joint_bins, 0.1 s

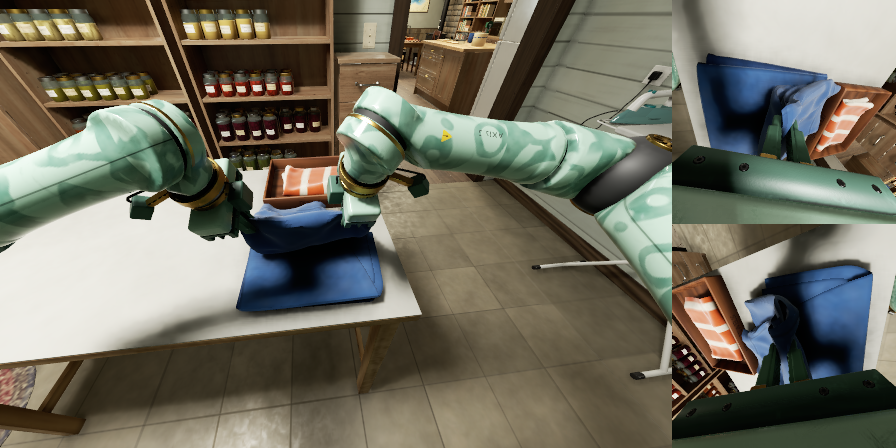R joints 107 28 -82 112 -141 110 137, 529 -61 150, 40 9 -91, -92 -1 -40, 11. L joints 99 40 -72 120 109 -111 21, 525 124 150, 40 -15 -90, 91 1 40, 8. Torso joints 218. Base. Head -6 43. Camera 203 -8 436, 73 -7 -68, -10 -100 0

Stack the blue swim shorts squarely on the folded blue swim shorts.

126 129 125 136 121 128 134 16 125 129 126 135 121 129 133 14 128 128 128 128 128 128
